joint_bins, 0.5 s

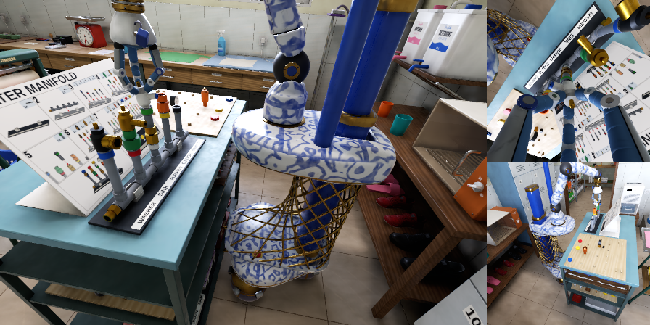R joints -1 18 43 99 -15 66 37, 414 259 1061, 5 1 -100, 98 20 5, 16, tips 0 -14 145, 16 10 146, -13 8 146. Torso joints 524. Base. Camera 99 754 1235, 9 -81 -58, -99 -16 6

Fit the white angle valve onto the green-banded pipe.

126 132 126 133 125 121 131 3 128 132 124 124 125 123 130 124 125 127 128 128 128
